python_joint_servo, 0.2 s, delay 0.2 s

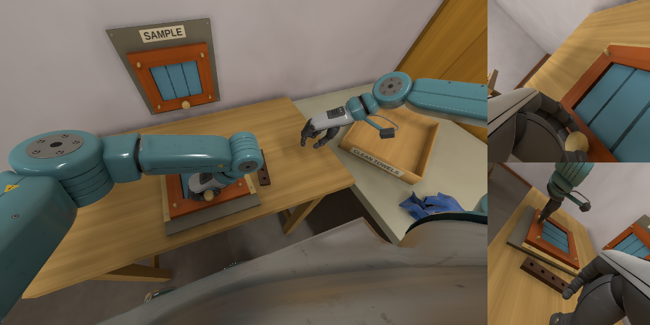R joints 67 87 -78 109 125 -47 -64, 390 -338 987, 5 13 -99, 41 90 14, 13, tips 15 27 125, 15 67 126, 6 43 74. L joints 82 -7 -104 87 -104 115 -1, 361 3 922, 1 0 -100, -16 -99 0, 23, tips 15 -28 124, 24 -66 125, 6 -65 125. Torso joints 357. Base. Camera 119 -24 1402, 54 -19 -82, -33 -94 0
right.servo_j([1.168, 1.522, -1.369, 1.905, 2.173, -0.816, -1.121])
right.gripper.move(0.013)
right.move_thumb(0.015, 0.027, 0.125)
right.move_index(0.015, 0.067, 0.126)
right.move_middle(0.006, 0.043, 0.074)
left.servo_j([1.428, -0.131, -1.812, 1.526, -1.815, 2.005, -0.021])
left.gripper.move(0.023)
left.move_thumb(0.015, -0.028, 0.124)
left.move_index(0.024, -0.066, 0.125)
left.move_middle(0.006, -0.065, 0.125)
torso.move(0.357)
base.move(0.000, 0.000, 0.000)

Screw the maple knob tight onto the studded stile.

right.servo_j([1.166, 1.521, -1.371, 1.902, 2.174, -0.814, -1.124])
right.move_middle(0.006, 0.043, 0.073)
left.servo_j([1.502, -0.007, -1.931, 1.911, -2.198, 1.844, -0.579])
left.gripper.move(0.007)
left.move_thumb(0.015, -0.042, 0.120)
left.move_index(0.022, -0.058, 0.123)
left.move_middle(0.006, -0.059, 0.123)
torso.move(0.358)
